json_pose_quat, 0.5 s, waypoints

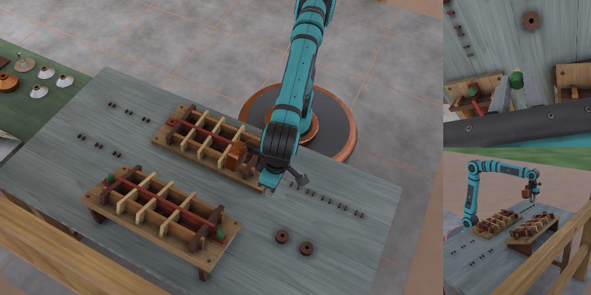R 658 333 167, 0 0 -100, 96 29 0, 20. Camera 1168 652 1175, -41 -42 -81, -71 70 0
{"arm": {"position": [0.658, 0.333, 0.167], "rotation": [0.002, -0.595, -0.803, -0.001], "gripper": 0.020}}

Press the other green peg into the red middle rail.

{"arm": {"position": [0.650, 0.110, 0.166], "rotation": [-0.001, -0.596, -0.803, 0.002], "gripper": 0.000}}
